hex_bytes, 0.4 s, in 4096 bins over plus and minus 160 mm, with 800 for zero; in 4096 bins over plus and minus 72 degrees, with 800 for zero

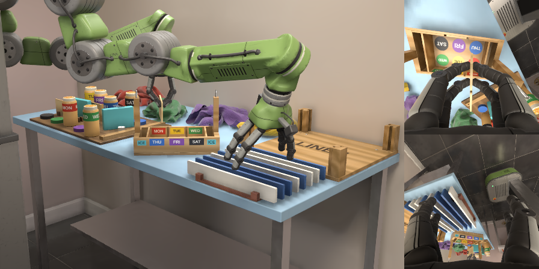R 132 376 1151, -16 94 31, -89 0 -46, 126, tips 18 -74 147, 18 74 147, -18 74 147, -18 -74 147. L -135 370 1697, -1 100 0, -99 -1 -13, 0, tips 18 7 146, 18 -8 146, -18 -8 146, -18 7 146. Base. Camera 532, 0 27 96, 100 0 0

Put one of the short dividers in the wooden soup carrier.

8008008008008008000008008008008008008008008008008008008009757719178017FB879FFF800800800800800800800800800800800800800800800
